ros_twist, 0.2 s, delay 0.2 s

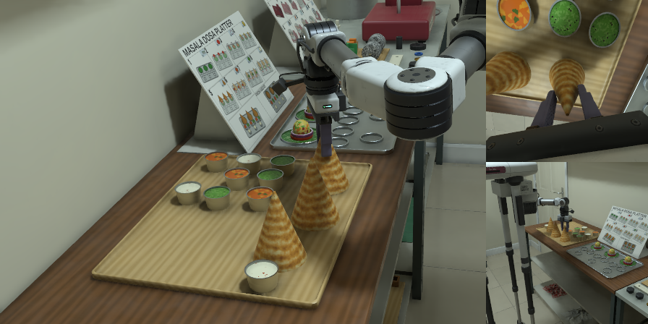R 552 49 98, 1 0 -100, 38 -92 1, 38. Base. Camera 267 1252 631, 33 -85 -41, -94 -32 -10

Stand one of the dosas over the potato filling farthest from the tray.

twist: {linear: {x: 0.013, y: -0.054, z: 0.085}, angular: {x: 0.00, y: 0.00, z: 0.00}}
gripper: {position: 0.035}
cmd_vel: {linear: {x: 0.000, y: 0.000}, angular: {z: 0.00}}
